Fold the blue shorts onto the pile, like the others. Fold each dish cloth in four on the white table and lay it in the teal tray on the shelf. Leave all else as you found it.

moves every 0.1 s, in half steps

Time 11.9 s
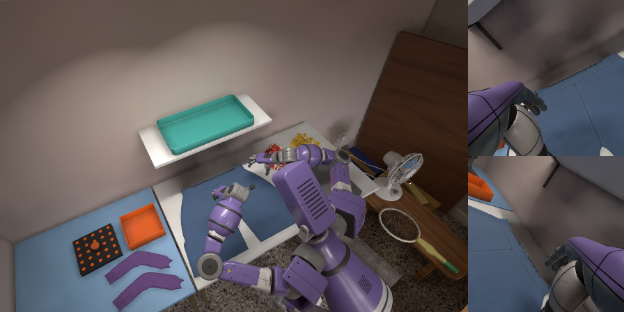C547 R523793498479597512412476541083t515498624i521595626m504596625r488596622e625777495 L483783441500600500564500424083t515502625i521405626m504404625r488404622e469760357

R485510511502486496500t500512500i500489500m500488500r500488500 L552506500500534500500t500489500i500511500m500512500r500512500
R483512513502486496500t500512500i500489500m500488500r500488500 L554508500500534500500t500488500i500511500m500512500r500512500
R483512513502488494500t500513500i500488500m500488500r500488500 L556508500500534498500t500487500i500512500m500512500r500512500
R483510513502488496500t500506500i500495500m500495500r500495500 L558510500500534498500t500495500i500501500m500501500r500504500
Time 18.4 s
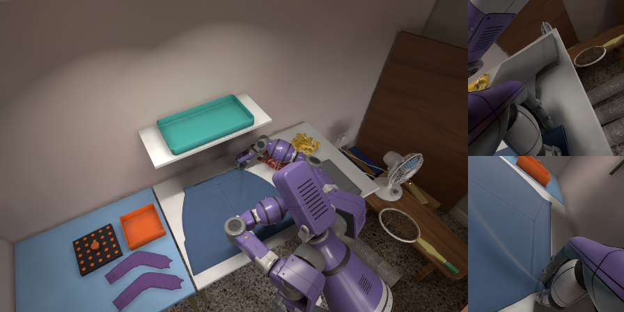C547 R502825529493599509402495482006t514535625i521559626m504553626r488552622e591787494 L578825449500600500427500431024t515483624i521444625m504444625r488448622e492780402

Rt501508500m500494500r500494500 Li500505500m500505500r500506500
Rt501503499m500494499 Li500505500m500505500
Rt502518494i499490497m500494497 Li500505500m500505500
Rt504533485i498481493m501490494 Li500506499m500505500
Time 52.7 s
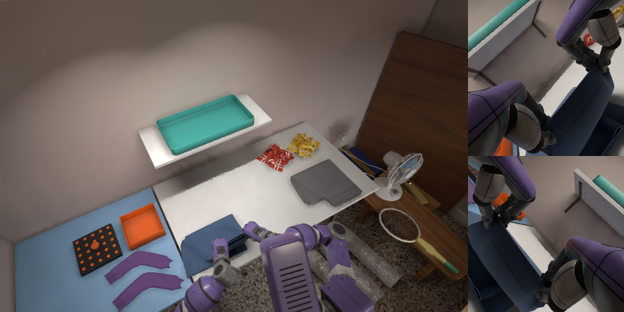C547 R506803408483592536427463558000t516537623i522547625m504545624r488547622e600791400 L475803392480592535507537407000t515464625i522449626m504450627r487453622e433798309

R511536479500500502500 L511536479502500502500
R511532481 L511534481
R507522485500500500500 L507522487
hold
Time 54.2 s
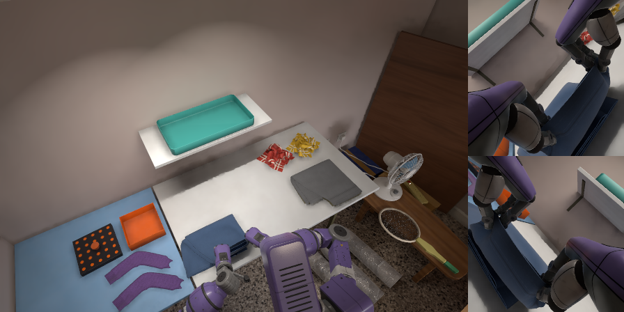C547 R507808405482591536427463558000t516537623i522547625m504545624r488547622e602795398 L476808389480591535507537408000t515464625i522449626m504450627r487453622e432801305

R505518492 L503516492
R507526487 L507526485
R509526485 L509528485
R509528483 L509528485
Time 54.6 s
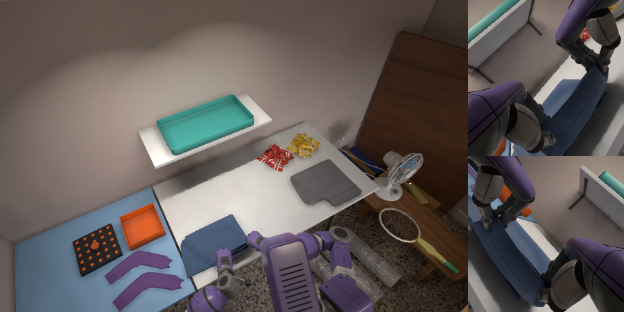C547 R508813403482591536427463558000t516537623i522547625m504545624r488547622e604797397 L477813386480591535507537408000t515464625i522449626m504450627r487453622e433803302

R507528485 L507528485498500498500
R507530485496500498500 L507528483496500498500
R507528485 L507528485496500498500
R507522487496500498500 L505522488496500498500
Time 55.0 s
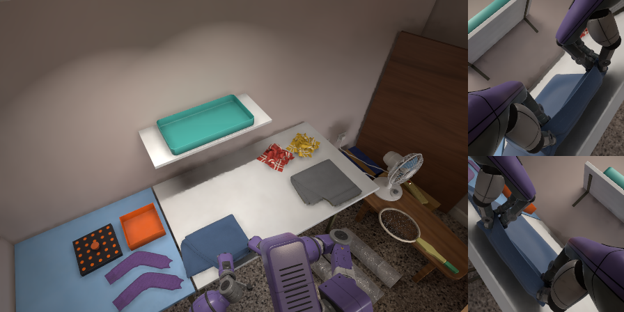C547 R510819399483592535427464558000t515537623i522547625m504545624r488547622e605801395 L479819383481592533507535407000t515464625i522449626m504450627r487453622e433806300

R504510494498500498500 L504512494
hold
R500500500
hold
R502500498494500496500t504530486i497482491m500495496r499503500e498490506 L500498498494500496500t504465483i497521490m501511494r500497501
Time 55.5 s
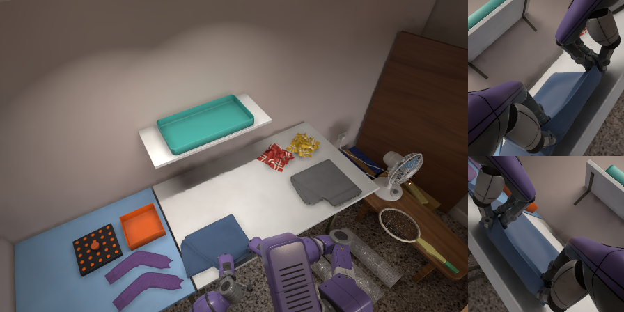C547 R510820399484593534427465559000t515537623i522547625m504545624r488547622e605801395 L480820382481593533507535406000t515464625i522449626m504450627r487453622e433807299

R503498492483500491500t501509496i500506501m499512501r499511501e493482511 L503498492483500491500t501488495i499498500m500493499r499489501
R507498487477500488500t500483502i500526502m500529503r499529502 L507498485477500488500t500515500i499478501m500474500r498472501
R509498481477500488500t500473502i500530501m501535502r500528501 L509498481477500488500t500526500i500471499m500469499r499469501
R511496479477500490500t500469502i499526499m501525500r501521499 L511498479477500488500t500532500i499472497m502474498r501479499
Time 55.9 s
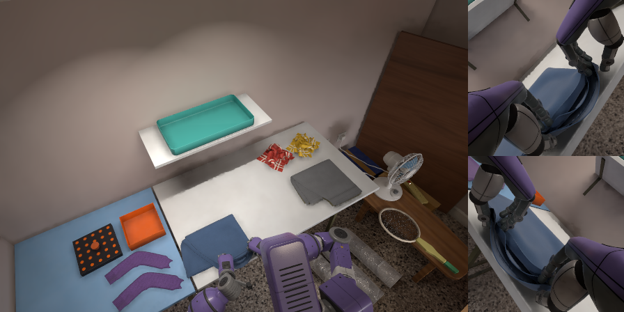C547 R512820396491597521425479562027t515527624i522567627m503569627r486571624e604798397 L481820379488597520509521403028t515473624i521432627m503429626r486429623e433805302

R510494477477500488500t500483500i499516498m501515498r501509498 L513494479477500488500t500518500i500484498m501487499r502490499
R511490481479500489500t500495499m500506499r501507499 L511490483479500489500t500506500i500495500m501496500r501494499
R507488489483500491500i500503500m500503500 L505486490483500491500t500499500e497480518
R504484496487500493500 L504484494488500495500m500501500
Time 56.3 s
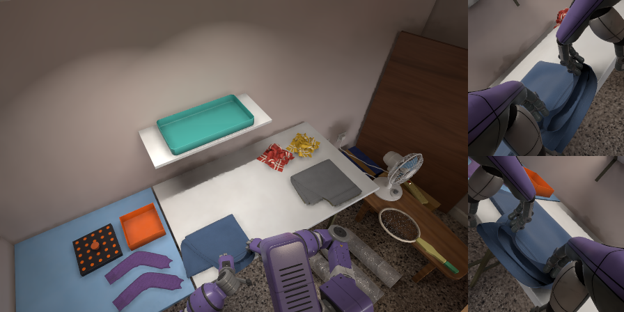C547 R514818391498600507424494564057t515511624i521583625m504583625r488582622e601796398 L483818375496600505510506401059t515490624i521417626m504416625r487417622e433802305

R500482498 L502482498t500499500
R498480500 L500480500
R500480500t500500501 L498478500
R500476502 L498478502
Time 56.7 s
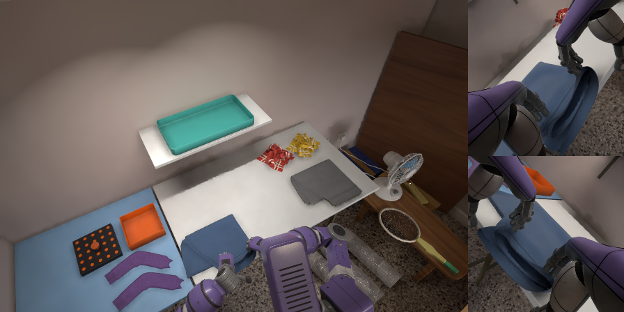C547 R515814391500600504424497564057t515511624i521583625m504583625r488583622e600793399 L483814375497600503510503401057t515489624i521417626m504417625r487416622e433799308

R498474502 L498476504
R498472504 L498472504
R496470506 L498470504
R496468506e492476507 L496466506
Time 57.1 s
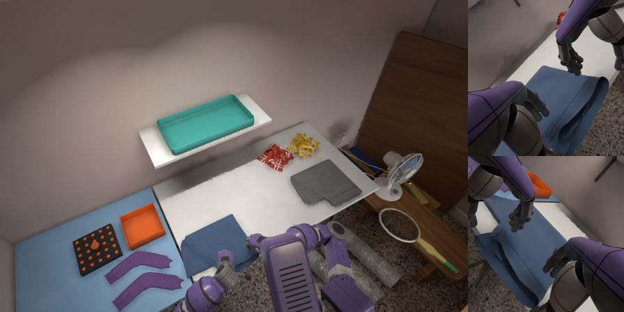C547 R514808392500600504424497565057t515511625i521583625m504583625r488583622e598790401 L483809375497600503510503401057t515489624i521417626m504417625r487416622e433796311

R495466508 L497466508
R497472508 L497472508
L498486504
hold
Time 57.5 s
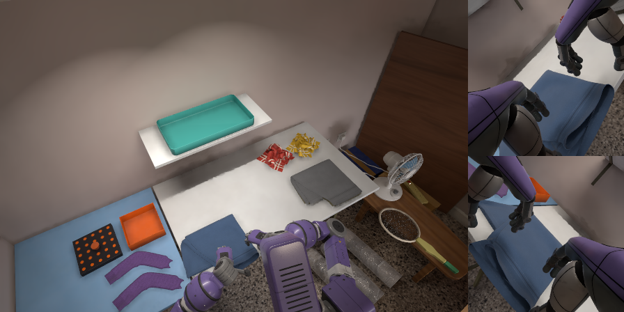C547 R513803393500600504424497564057t515511625i521583625m504583625r488583622e596787402 L482803377497600503510503401057t515489624i521417626m504417625r487416622e433793313

hold
R482494527500506502500t500498500i500502500m500502500r500502500 L472496522500500498500t500502500i500498500m500499500r500499500
R464490555500510502500 L445490546500498498500
R453490566500512500500m500501500 L432490555t500501500
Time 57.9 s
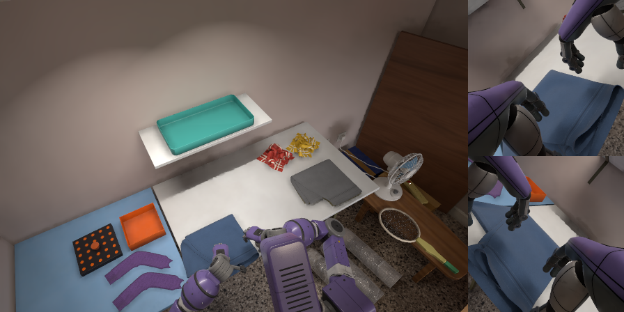C547 R511802397499600504425497567059t515510625i521584625m504584625r488584622e594786402 L479802380497600502510503401059t515490624i521416626m504417625r487416622e432793312

R453492568500512502500 L432492555502498498500m500499500
R455494565500512502500 L432494553
R457496565500514502500 L434496553502498500500
R455498565500514502500e464488503 L434498553502496500500
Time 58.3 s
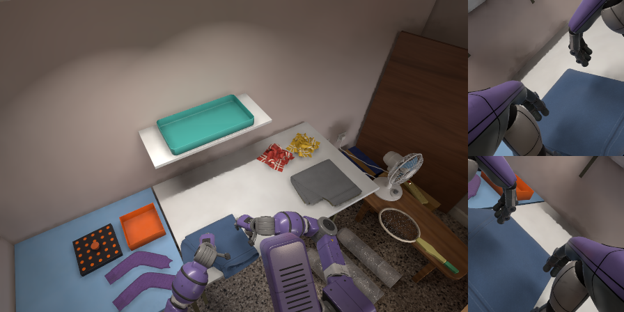C547 R502801410499600503431497573060t515509625i521585625m504584625r488585622e585785403 L465801391499600503512503401060t515491624i521415626m504416625r487416622e432792312

R454500563500512502500 L434500553
R456500563500512502500 L436500553500498500500e503486514
R456502563498514500500 L436502553498498498500e507482520
R456510563496514498500 L434510553496500498500
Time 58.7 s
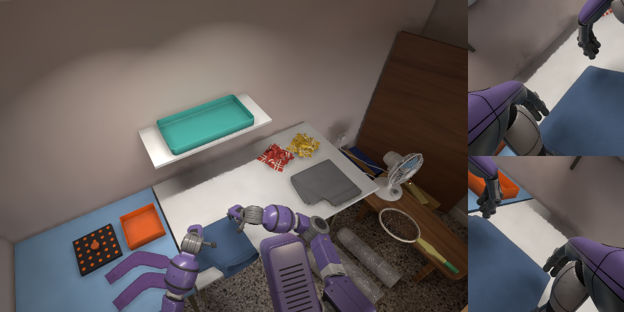C547 R491801425499600501440499580060t515509625i521585625m504584625r488585622e576782402 L449801403500600502514502401060t515491624i521415626m504416625r487416622e433789316

R454518563494514496500 L434520551494500500500
R454530563494514496500 L436528551492500501500
R458530559494514496500 L439530549492500501500
R475520538 L462520531494500500500
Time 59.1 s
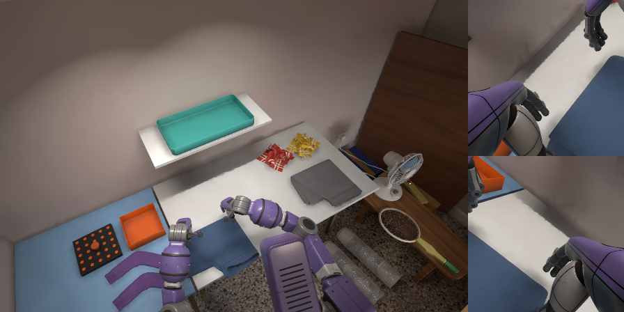C547 R482806438502600495448505585061t515509625i521585625m504584625r488585622e563780400 L436806414501600495513495401060t515491624i521415626m504416625r487416622e437786323

R491506513 L489508511
hold
hold
R494512506500500498500 L507512514500496500500
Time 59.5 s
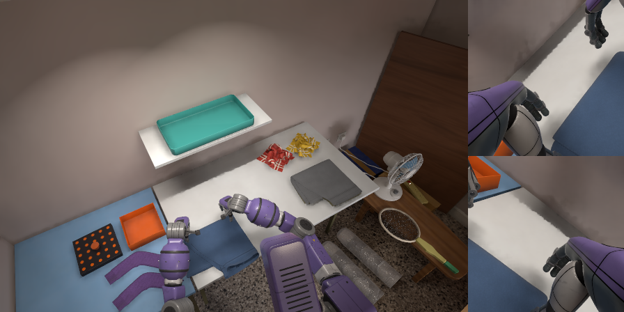C547 R481807440502600495449505586061t515509625i521585625m504584625r488585622e561780399 L434807415501600495513495401060t515491624i521415626m504416625r487416622e438785325

R491524515 L514522527500494500500
R489530517498500500500 L518530531498494500500
R491532515498500500500 L516530525498492500500
R493530509 L511532515
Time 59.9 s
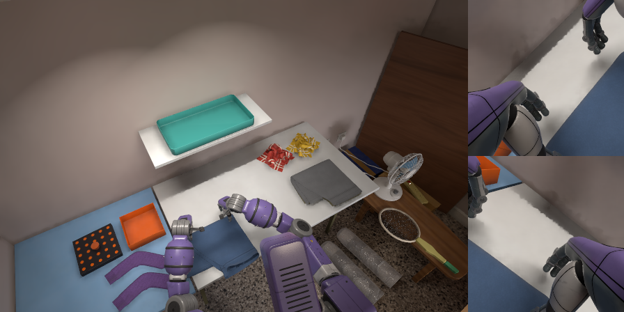C547 R479811442503600494449507586061t515509625i521585625m504584625r488585622e559781398 L437811420501600494517494402060t515491624i521415626m504416625r487416622e442786329

R494534504 L507534510500494500500
R498536502 L502536506
R500538500 L502538502
R500540500 L500542500
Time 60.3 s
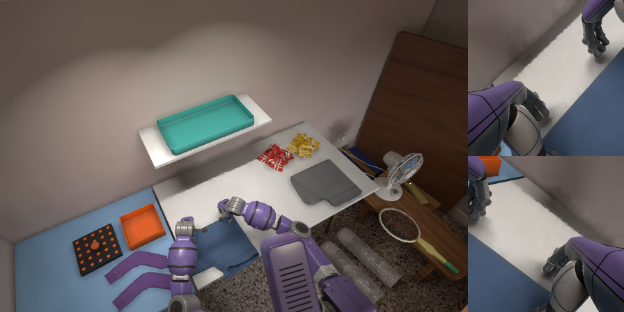C547 R479820443503600494449507586061t515509625i521585625m504584625r488585622e558785398 L438820422501600493521493402060t515491624i521415626m504416625r487416622e443790329

R500540500 L500538500
R500526500 L500526500
hold
hold
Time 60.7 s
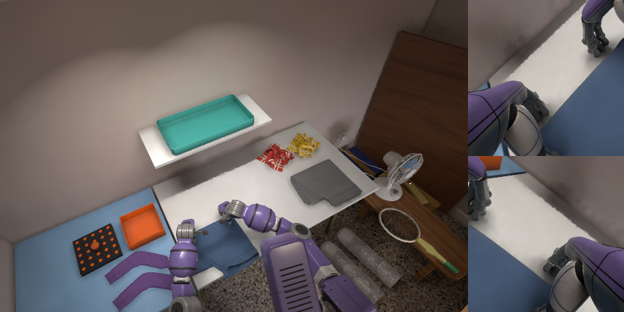C547 R479824443503600494449507586060t515509625i521585625m504584625r488585622e559788397 L438824422501600493521493402060t515491624i521415626m504416625r487416622e443793329

hold
R502506498t500504500i500495500m500495500r500495500 L500506498t500495500i500504500m500505500r500505500
L500506496
R502504496t500504500i500495500m500495500 L500504496500500500500m500505500
R502504496t500504500i500495500m500495500r500495500 L500504496t501495500i500504500m500505500r500505500
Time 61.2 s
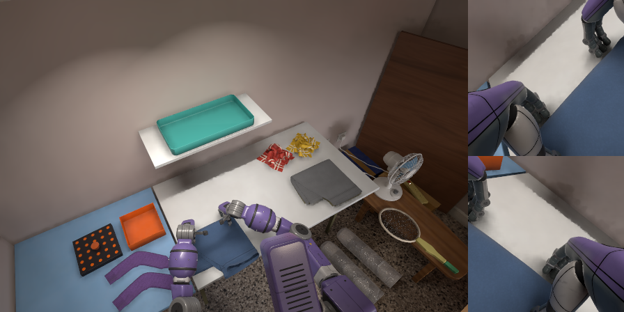C547 R479824442503600494449507586053t515512625i521580625m504580625r488581622e559788397 L438824421501600493521493402053t514488624i521419626m504420625r487420622e443793328

Rt500504500i500495500m500495500r500495500 L500506496i500505500m500505500r500505500
R504506498t500504500i500495500m500495500r500495500e508498505 L500506494t501496500i500505500m500505500r500506500
R504506498t500504500i500495500m500495500r500494499 Lt500495500i500506500m500505500r500506499
R504504498t501505500i500495500m500495500r500494499 L500506496t500496500i500506500m500505500r500506499e493498492
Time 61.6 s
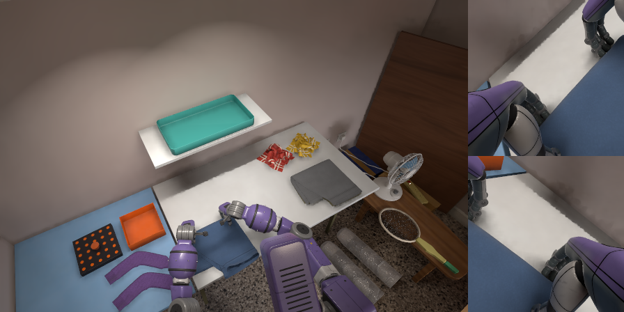C547 R479824442503600494449507586044t515515624i521574625m504574625r488575622e560787398 L439824420501600493521493402044t515485624i521424626m504426625r487427622e442793328

R502506498i500495500m500495500r500494500 L500506496t500496500i500506499m500505500r500506500
R502506496t500505500i500495500m500495500r500495500 L500506496t500496500i500507499m500505500
R502506496t500505500i500495500m500495500r500496500 L500506496t500496500i500506500m500505500r500505500
R504506498t500505500i500494500m500495500r500495500 L500506494t501495500m500505500r500505500
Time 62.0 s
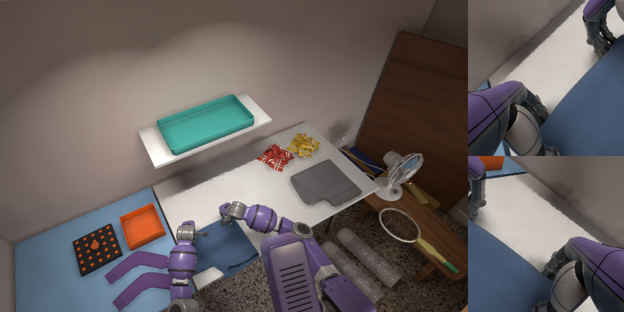C547 R480824441503600494449507586034t514519624i521568626m504568625r488568621e561788398 L439824419501600493521493402035t514482624i521432625m504432625r487433622e442793327

R504506498t501506500i500494500m500495500r500495500 L500506494i500504500m500505500r500506500
Ri500494500m500495500r500495500 L500506494t501495500i500506500m500505500r500505500
R502506496t500506500i500493500m500495500r500495500 Li500507500m500505500r500505500
R504506496t500507500i500493500m500495500r500495500 L502506496t500495501i500507500m500505500r500506500
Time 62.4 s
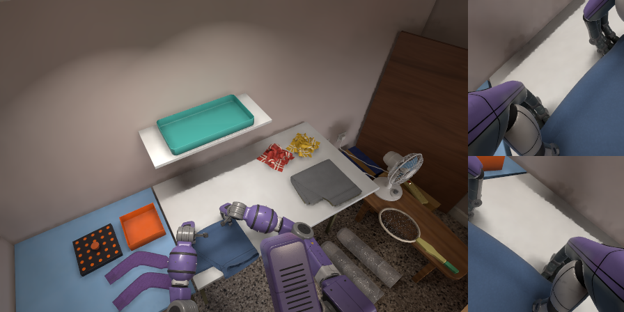C547 R480824440503600494449507586025t515522625i521562626m504562625r488562622e562788398 L439824418501600493521493402027t515478624i521435626m504438626r487439622e441793326

Rt500507500i500493500m500495500r500495500 L502508494t500495500i500508499m500506500r500505500
R504508498t501508500i500492500m500495500r500495500 L500508494t500494500i500509499m500506500r500506500
R504508498t500504499i500492499m500494500r500495500 L500508494t501492499i500509499m500506499r500506500
R504508498i500490498m500494499r500495500 L500508494i500505499m500506499r500506500
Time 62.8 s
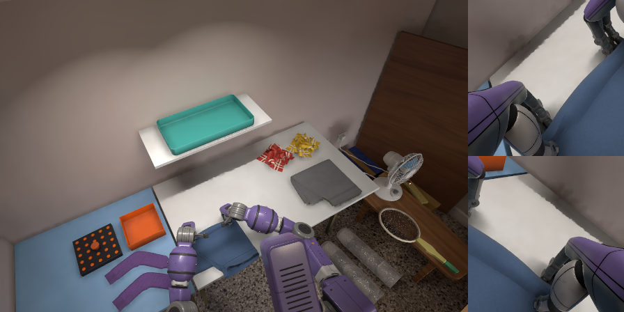C547 R480824439503600494449506586016t515525625i521556627m504557626r488557622e562788398 L439824418501600494521494402019t515476625i522441627m504443626r487446622e441793325

R504508498i500490497m500494499r500494500 L499508492t500494500i499502499m500506500r500506500
R504508496i500495498m500493499r500494500 L499508492t500498500m500506500r500505499
R506508496i499497499r500494499 Lm500506500
Rm500494499r500494499 L498510494t500495499i500504499m500502499r500501500
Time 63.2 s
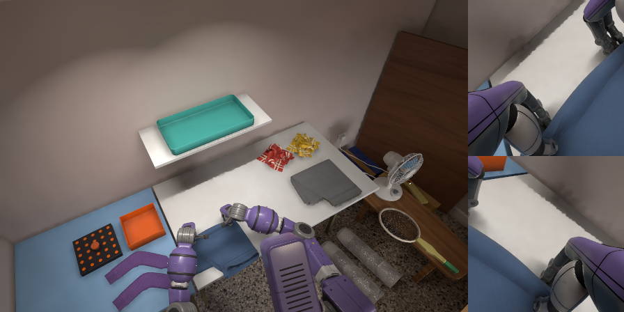C547 R481824439503600494449506586014t515523625i522553626m504552626r487552622e563788398 L440824417501600494520494402014t515474625i521441626m504448626r487451622e440794324

Rt501513498i499492498m500497498 Lt501480495i500512496m500505497
Rt502528492i498483493m501493495 Lt503466487i499520492m501509494
R504508500t504541483i497476488m501489493 L498508496t505459481i498524489m501513493
Rt505542481i498475487m501488493 Lm501513493r500502499
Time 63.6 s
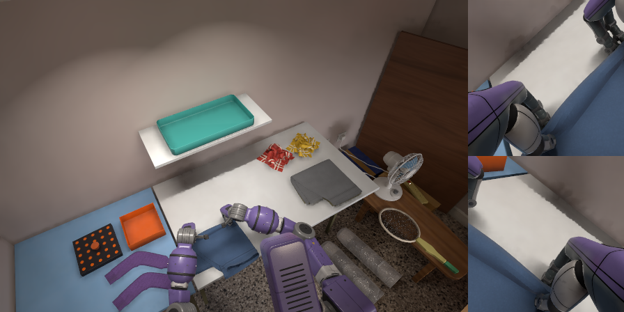C547 R481824438503600494449506586006t515529624i519551626m504550625r487548622e563789398 L440824416502600494520494402003t515465623i521446625m504448626r487451622e440794324

Rt505539482
Ri497475487m503488494 Li497522490m501514493
Rt505539482 Lt504465482
R502506500i497474487m503487494 L498506498i497523489m501515492
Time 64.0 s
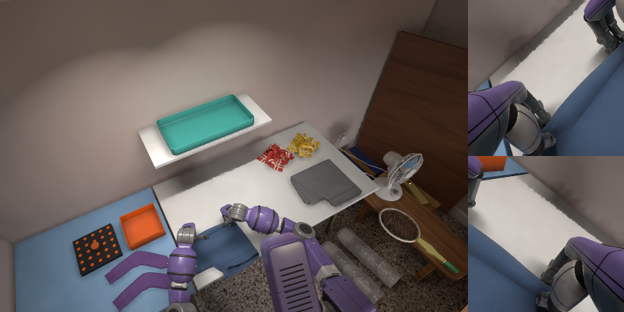C547 R481824438503600494449506586005t515530624i521550626m502550625r487548622e563789399 L440824416502600494520494402002t516465623i522446625m503449626r487452622e440794324

R504490498502500500500t505540482m503487494 L498490496500500500500t504464482i497523489
R504468498t505541481m504486494 L498468494502500502500i497524489m503515493
R506454498504500502500 L500452494506500502500t505464482r501501500
R506446496506500504500t505543480m502487493 L502446494506500502500t505463481i498525488m503516492
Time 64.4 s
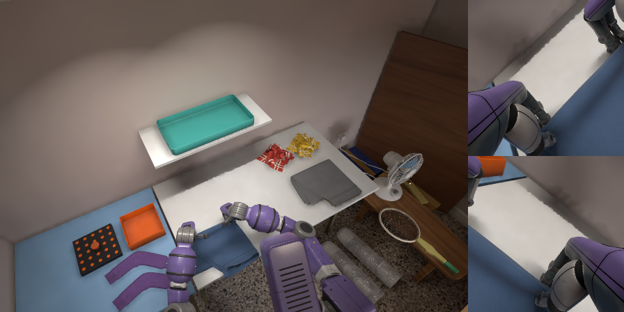C547 R481818438502600496449505586004t515529625i521549625m503547626r487547622e564787399 L440818416501600496520496402002t516464623i521446626m505449627r487452622e439792323

R506448494506502504500 L501446492506500502500
R504448494506502504500 L501448492506500502500i497525488
R505450492 L501450490
R507448489 L503448490
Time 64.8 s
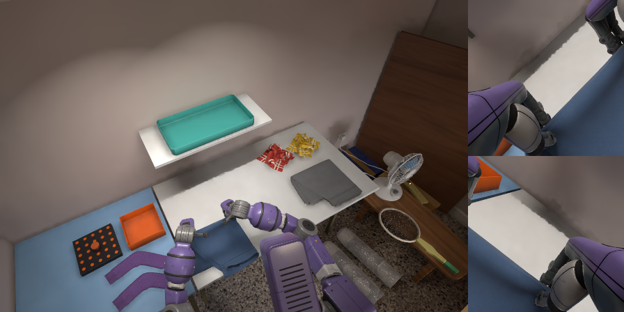C547 R482808436500600500449500586004t516529625i521549625m503547626r487547622e565783400 L440808414500600500520500402002t517464624i522446626m505449627r487452622e437789322

R507450489 L505450490i497526487
R507450487e502470504 L507448487
R509450485 L507450483
R511450483 L509450481
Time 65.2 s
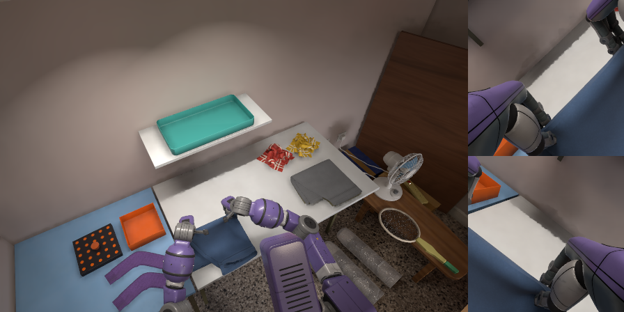C547 R483799434500600500449500586004t516529625i521548625m503548626r487547622e566777401 L442799412500600500520500402002t517464624i521446626m505449627r487452622e437785323

R511450481 L509450479
R511452481 L509452479e492470495
R511454481 L509454479e494474496
R513456479 L511454479e496476498
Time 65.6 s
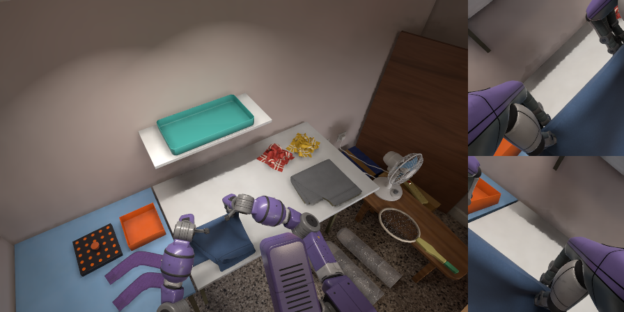C547 R486787430500600500449500586004t516529625i521548625m503548626r487547622e566773401 L444788407500600500520500402002t517464624i521446626m505449627r487452622e435780322

R514456477 L512454477500500500500
R514456475 L512456473
R514456473 L512456471
R516460473 L514458471
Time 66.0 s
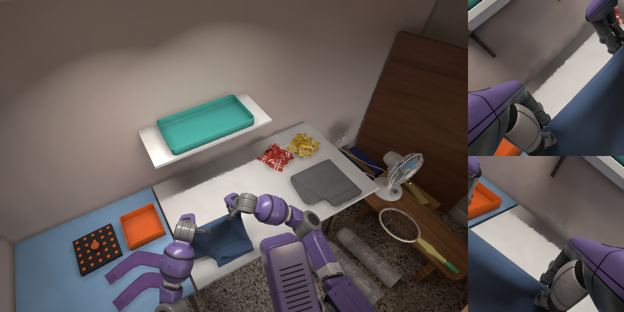C547 R489778424500600500449500586004t516529625i521548625m503548626r487547622e566769401 L447779402500600500520500402002t517464624i521446626m505449627r487452622e434775321

R516458473e510464499 L514456471
R516458473e516452499 L514458471
R514456473e516450497 L512454473
R514458473e518454497 L512456473
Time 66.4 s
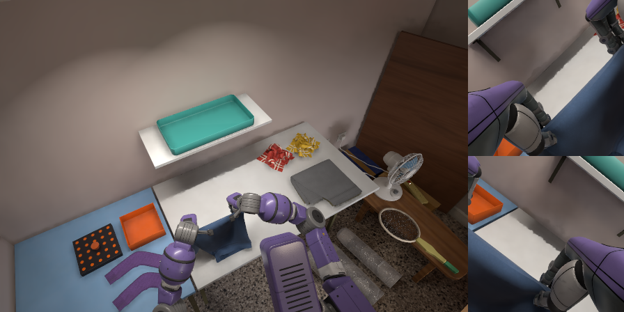C547 R492770419500600500449500586004t516529625i521548625m503548626r487547622e569760401 L450770397500600500520500402002t517464624i521446626m505449627r487452622e434771321

R514456475e516450495 L512456475e493462486
R514456477e515450491 L512456475e493454482
R512450477e515446489 L512448475e492446476
R512456477e513452487 L510456475e499454480
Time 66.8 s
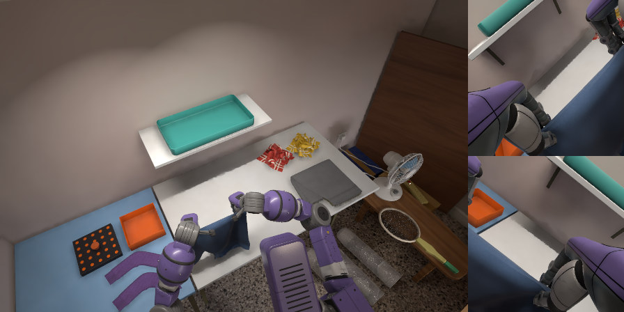C547 R494762414500600500449500586004t516529625i521548625m503548626r487547622e572750399 L452762392500600500520500402002t517464624i521446626m505449627r487452622e433762318

R509470485e509468491 L507468483e499468488
Re502486496
R500498502
hold
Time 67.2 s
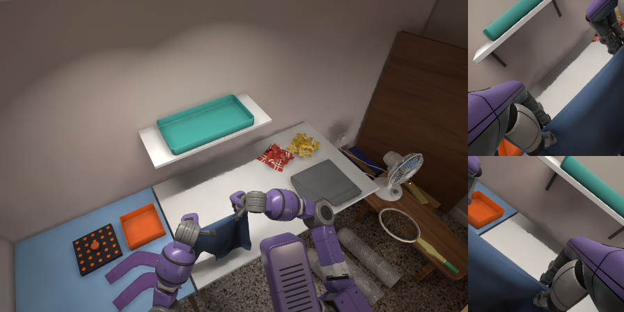C547 R495757412500600500449500586004t516529625i521548625m503548626r487547622e573746398 L453757390500600500520500402002t517464624i521446626m505449627r487452622e433759316

hold
hold
hold
hold
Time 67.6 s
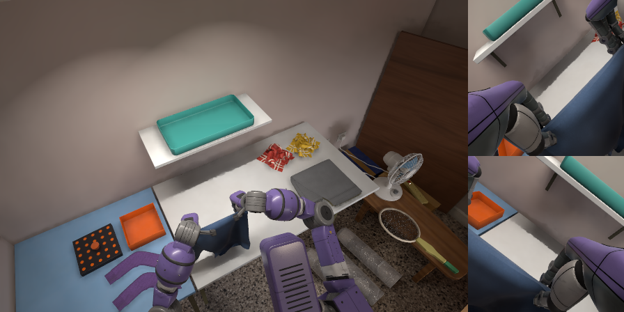C547 R495757412500600500449500586004t516529625i521548625m503548626r487547622e573746398 L453757390500600500520500402002t517464624i521446626m505449627r487452622e433759316

hold
hold
hold
B501500500
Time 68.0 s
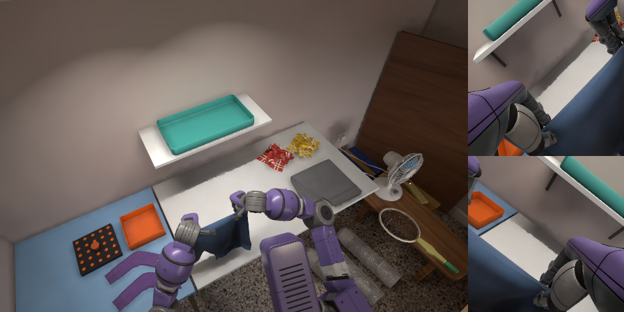C547 R495757412500600500449500586004t516529625i521548625m503548626r487547622e573746398 L453757390500600500520500402002t517464624i521446626m505449627r487452622e433759316

B502497497
B505493493
B509488488
B513483483
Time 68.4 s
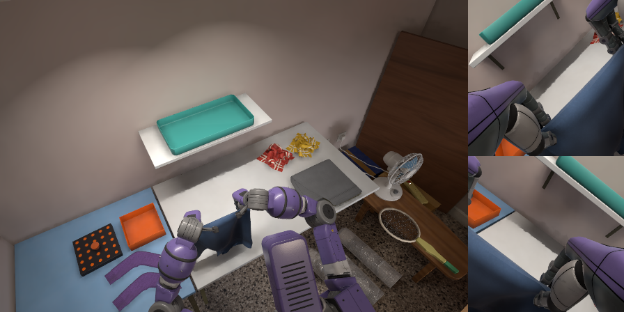C547 R499757415500600500451500587004t516529625i521548625m503548626r487547622e576746401 L457757394500600500519500402002t517464624i521446626m505449627r487452622e435759322

B516477477
B519473473
B521470470
B524467467
